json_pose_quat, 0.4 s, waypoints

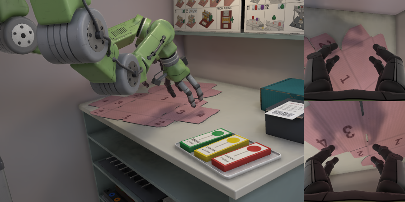R 568 107 933, 41 12 -90, -1 99 13, 93, tips 18 -56 147, 18 53 147, -18 53 147, -18 -53 147. L 620 386 953, 35 35 -87, 94 -15 32, 86, tips 18 53 147, 18 -49 147, -18 -49 147, -18 49 147. Base. Camera -109 -805 1273, 49 82 -29, 84 -53 -12
{"right": {"position": [0.568, 0.107, 0.933], "rotation": [0.211, 0.011, 0.975, 0.065], "gripper": 0.093, "thumb": [0.018, -0.056, 0.147], "index": [0.018, 0.053, 0.147], "middle": [-0.018, 0.053, 0.147], "ring": [-0.018, -0.053, 0.147]}, "left": {"position": [0.620, 0.386, 0.953], "rotation": [0.009, -0.713, -0.653, -0.256], "gripper": 0.086, "thumb": [0.018, 0.053, 0.147], "index": [0.018, -0.049, 0.147], "middle": [-0.018, -0.049, 0.147], "ring": [-0.018, 0.049, 0.147]}, "base": [0.000, 0.000, 0.000]}

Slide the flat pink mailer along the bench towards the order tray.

{"right": {"position": [0.639, 0.167, 0.931], "rotation": [0.301, 0.013, 0.948, 0.097], "gripper": 0.095, "index": [0.018, 0.055, 0.147], "middle": [-0.018, 0.055, 0.147], "ring": [-0.018, -0.055, 0.147]}, "left": {"position": [0.635, 0.415, 0.940], "rotation": [0.011, -0.712, -0.652, -0.261], "gripper": 0.095, "thumb": [0.018, 0.056, 0.147], "index": [0.018, -0.055, 0.146], "middle": [-0.018, -0.055, 0.146], "ring": [-0.018, 0.055, 0.146]}}
